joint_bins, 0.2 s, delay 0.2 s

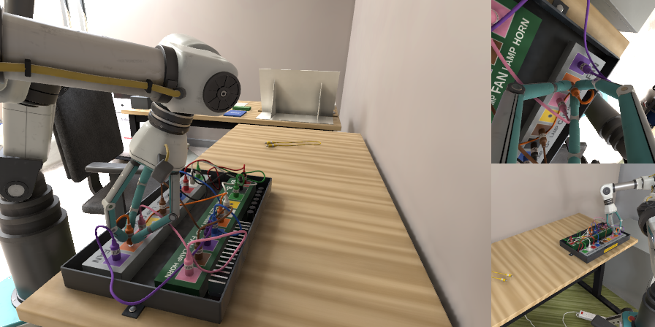R joints 80 117 -73 123 -71 97 48, 212 -435 56, -34 17 -93, -70 62 37, 8, tips 0 -10 198, 8 5 198, -8 8 199. Torso joints 154. Base. Camera 187 -887 346, 44 82 -36, 89 -46 2

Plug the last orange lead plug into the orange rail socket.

128 128 128 128 128 127 128 13 128 128 128 128 128 128 128 128 128 128 128 128 128
